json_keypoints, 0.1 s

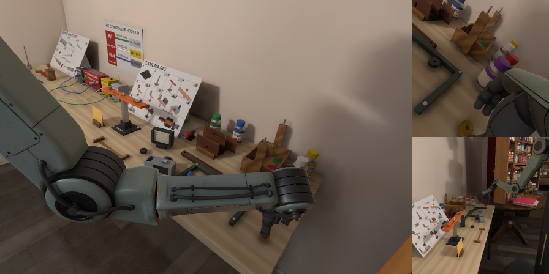R 693 54 859, 0 0 -100, 66 75 0, 45, tips 20 24 148, 31 88 150, 8 89 150, -13 48 80. Base. Camera 405 -323 1354, 18 85 -50, 98 -15 11
{"arm": {"points": [693.3, 53.2, 978.9, 671.2, 29.1, 858.9, 714.6, 78.0, 858.9], "thumb": [19.8, 24.0, 148.4], "index": [30.5, 88.5, 149.9], "middle": [8.0, 88.6, 149.9], "ring": [-13.4, 48.4, 80.1]}, "base": [0.0, 0.0, 0.000]}

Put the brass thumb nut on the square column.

{"arm": {"points": [691.1, 54.9, 966.8, 670.3, 30.8, 846.8, 712.7, 78.6, 846.8], "thumb": [19.8, 25.0, 148.4], "index": [30.5, 87.5, 149.9], "middle": [8.0, 86.6, 149.9], "ring": [-13.4, 48.0, 79.8]}, "base": [0.3, 0.0, 0.000]}
